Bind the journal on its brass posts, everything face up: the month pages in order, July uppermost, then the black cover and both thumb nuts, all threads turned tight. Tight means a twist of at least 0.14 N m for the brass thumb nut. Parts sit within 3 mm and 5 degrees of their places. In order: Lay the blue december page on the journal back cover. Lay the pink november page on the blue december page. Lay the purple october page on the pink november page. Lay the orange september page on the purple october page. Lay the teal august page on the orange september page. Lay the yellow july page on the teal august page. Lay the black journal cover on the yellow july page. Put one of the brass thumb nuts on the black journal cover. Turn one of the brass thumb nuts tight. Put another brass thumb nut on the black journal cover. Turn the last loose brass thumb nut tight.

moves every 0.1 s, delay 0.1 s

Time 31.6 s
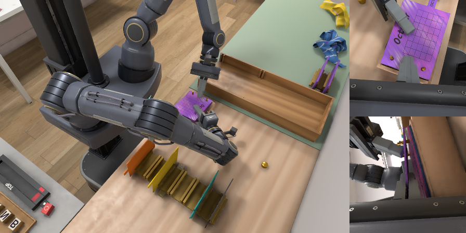C552 R521690408462510592490598485003e489627347 L526691422479576439405500532000e515574480

R500500500
R504499498499500499500
R510499495498500499500
R519499492497500499500
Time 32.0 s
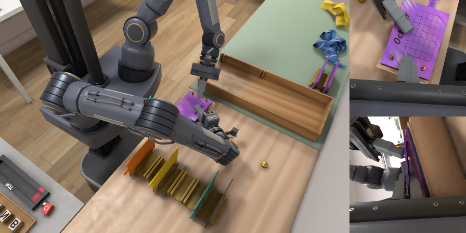C552 R523690407462512592490598483008e490628348 L526692422479577439405500532000e516575480

R524498490496500498500
R522491490493500497500
R515484491489500495515
R503477490484500489500 L500495502
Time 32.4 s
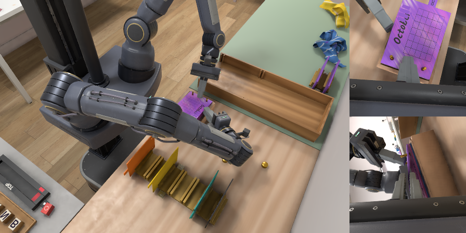C552 R532688404463521590493597475008e491629350 L526692422479577439405500532000e516575480

R489474486482499485500 L501490505
R476477480482497481500 L503486509
R466482474484496477500 L506485513
R457489468486495473500 L507488516
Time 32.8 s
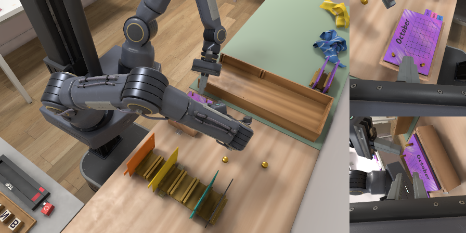C552 R526679397470552580517585451023e483605351 L528687425479576439405500532000e512573481

R452494465488493472500 L507493517
R449495462489492471500e436455484 L505496514
R448495462489492472500e431461485 L503498509
R448495463489493472500e428467491 L501499504
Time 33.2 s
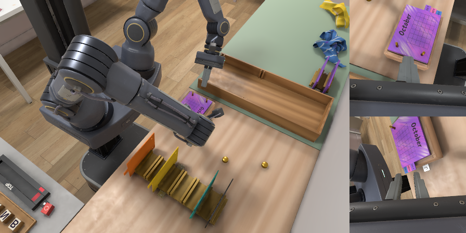C552 R506676381490574567554560441023e458581346 L531685431479576439405500532000e509571484

R450495464489493472500
R451495464489492473500
R454496467490493475500 L499499500
R460501472493494480500
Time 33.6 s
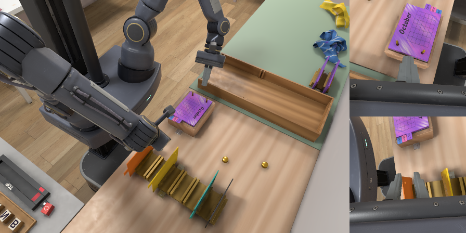C552 R482674364520582553579518441023e419567346 L531685432479577439405500532000e509571484

R467505477495496486500
R478507485497497493500
R487506492
R494504497
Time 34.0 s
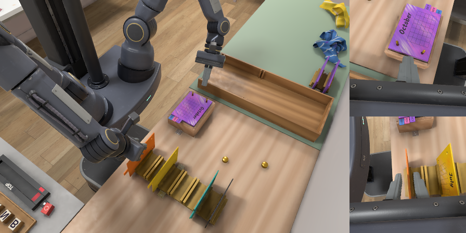C552 R473676357529582550583505444023e412566348 L531684431479577439405500532000e509571484

R498501500500500500500
hold
hold
R499504500
R499510499
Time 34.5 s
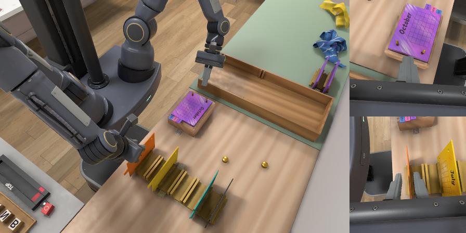C552 R472677357529582550583505444023e412566347 L531685431479577439405500532000e509571484

R498517500
R498521501499500500500
R498522501
R498521501
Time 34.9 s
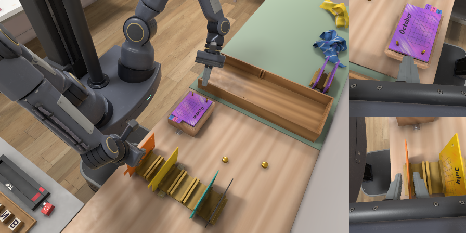C552 R472683357529582550583505444023e416569343 L531685431479577439405500532000e509571484

R499516500
R499509500
R499504501
hold
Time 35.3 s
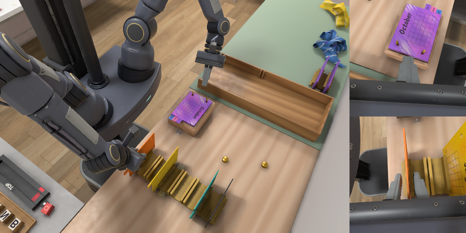C552 R471691357529582549583505444023e421572337 L531685431479577439405500532000e509571484

hold
R499499500500500500478
hold
hold
hold
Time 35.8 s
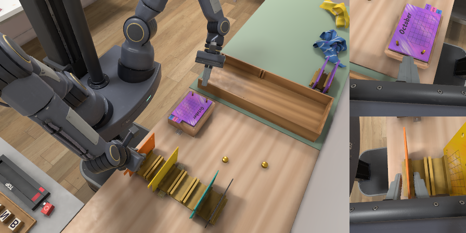C552 R471691357529582549583505444017e421573337 L531685431479577439405500532000e509571484

hold
hold
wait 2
R500492500
R501482501
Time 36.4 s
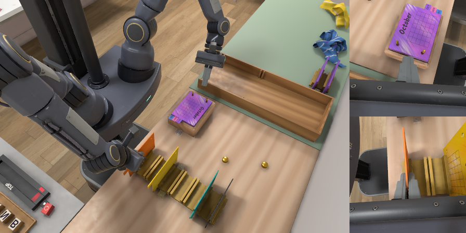C552 R471691357529582549583505444003e420572338 L531685431479577439405500532000e509571484

R504470506501500502500
R508461512503500504500
R513456519504500507500
R517456525506501510500
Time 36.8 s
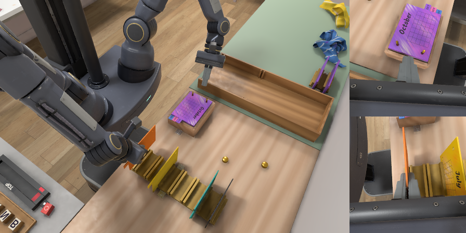C552 R473679359526582551582508444003e415567346 L531684431479577439405500532000e509571484

R521464529508501513500
R525475531510501516500
R528490531512502520500
R531499532513502523500
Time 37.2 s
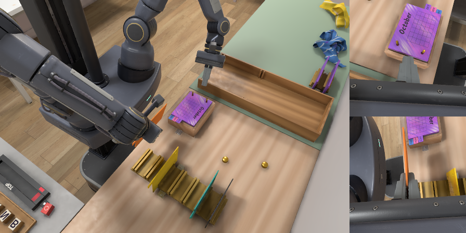C552 R483664371511580559578530445003e418566349 L531685432479577439405500532000e509571484

R533506533514502524500
R532510533515502525500
R531513533515503525500
R531515533514503525500
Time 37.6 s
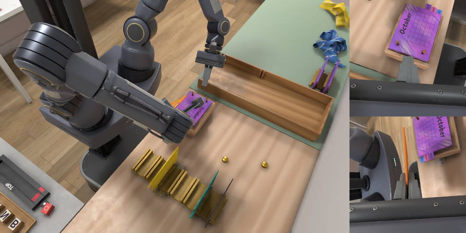C552 R497666384486565574559566453003e446575344 L531685431479577439405500532000e509571484

R530517532514502525500
R529518531514502525500
R528519529514503523500
R524518525513503521500
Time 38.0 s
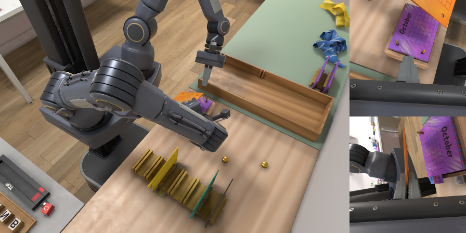C552 R511673398468539586527591469003e473596344 L531685432479577439405500532000e509571484

R519517519510502518500
R513516513508501514500
R507514508506501509500
R502513504504501506500
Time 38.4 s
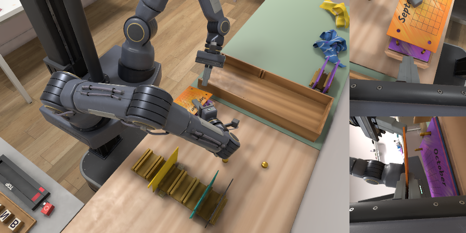C552 R520682407462513592498599485003e487620347 L531685432479577439405500532000e509571484

R500510501502501504500
R500507500501501502500
hold
R499500500500500500500
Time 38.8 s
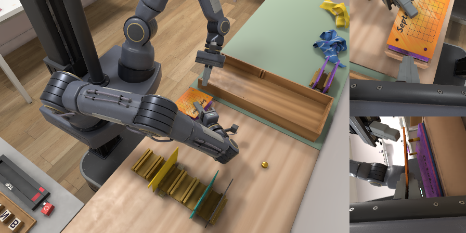C552 R521685408463508592492599488003e489624347 L531685432479577439405500532000e509571484

hold
hold
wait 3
L496500495
L494500489
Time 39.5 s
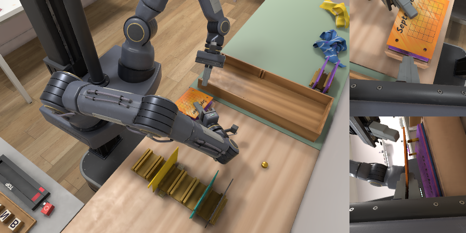C552 R521686408463508592492599488003e489624347 L531685431479576439405500532000e509571484

L491501483
R498500500 L489502480
R499502500 L490503483
R499503499 L493504488
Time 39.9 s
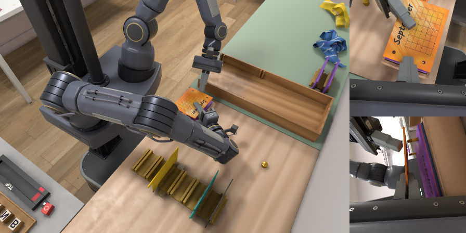C552 R521686408463508592492599488003e489624347 L527686424479577439405500532000e510571482

R499503499 L496505493
R499504500 L498506497
R499504500 L499505500
R499504500 L499504501
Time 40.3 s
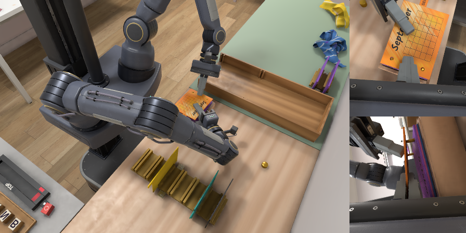C552 R521688408463508592492599488003e489626347 L526688421479577439405500532000e512573481

L499502500
hold
hold
hold
R498500500499500501500 L499501500
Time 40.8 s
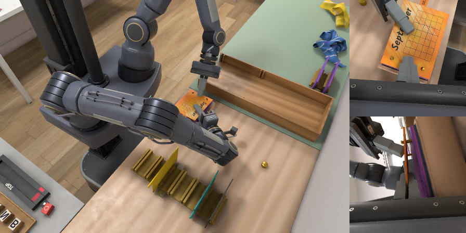C552 R521689408463508592492599488003e489626347 L526689422479577439405500532000e514573480

R499501500498500502510 L499503500
R499502500497500502506 L499504500
R499502500497500501500 L499503500
hold
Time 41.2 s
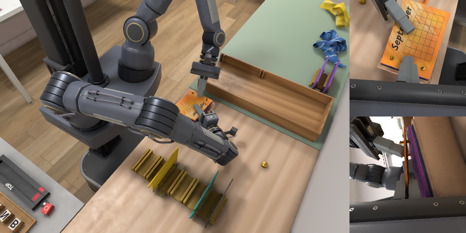C552 R521689408463510592490598486010e490626348 L526690422479577439405500532000e515574480

R500500500499500500500 L499500500
R505500498499500500500
R511499495498500500500
R518498492497500499500
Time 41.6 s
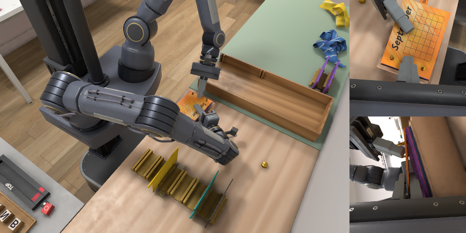C552 R522690408463511592490598484008e490626348 L526691422479577439405500532000e515574480

R523497491496499498500
R522492491493500496500
R517485490489500494515 L499499501
R508478485485499490500 L500495502
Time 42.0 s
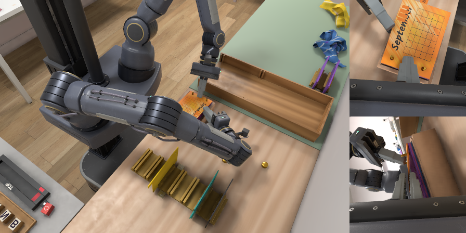C552 R531688404463519591493597476008e491628351 L526691422479577439405500532000e515574480

R501474478482499485500 L501491505
R496477467482498480500 L503487509
R494483457484496477500 L506487513
R493490445487495474500 L508490516
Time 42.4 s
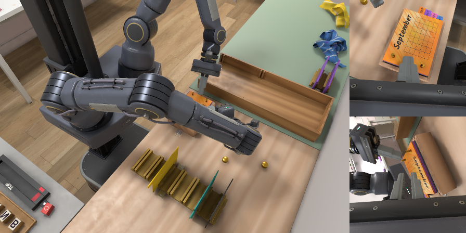C552 R533679394468548582513588453019e485608352 L527688424479577439405500532000e512572482

R492494437488493472500e468471478 L507494518
R491497433489493472500 L504496514
R491496435489493472500 L502497508
R492496436489493472500 L501499503
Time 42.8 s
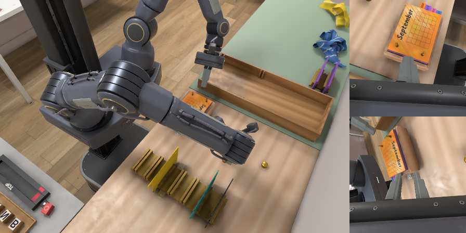C552 R530675368487572568549564442023e471594344 L530685431479576439405500532000e509571484

R493495436489492471500
R493496438490493473500
R493497441490494475500 L499499500
R493501449492495480500
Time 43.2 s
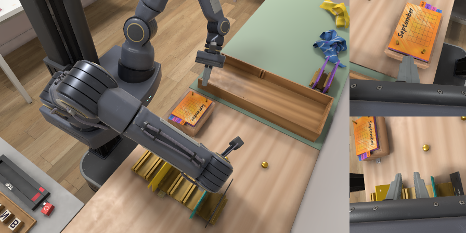C552 R527674341513582556575528441023e456588335 L531685432479577439405500532000e509571484

R495505460495496486500
R496507472497498492500
R497506486
R498503496
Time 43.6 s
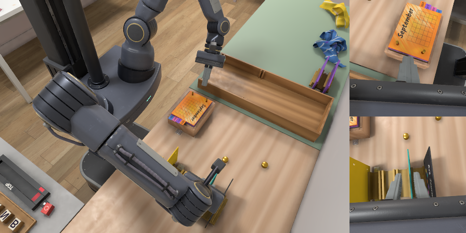C552 R525676321529582550583505444023e449590327 L531684431479577439405500532000e509571484

hold
hold
R499504501
R499510501
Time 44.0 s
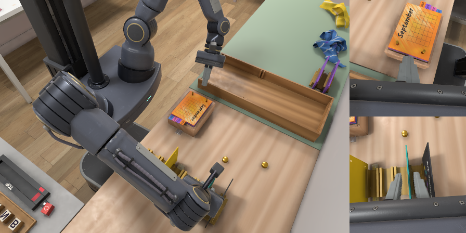C552 R525677321529582550582505444023e449590327 L531684432479577439405500532000e509571484

R498517501
R498521501499500500500
R498523501
R498521501
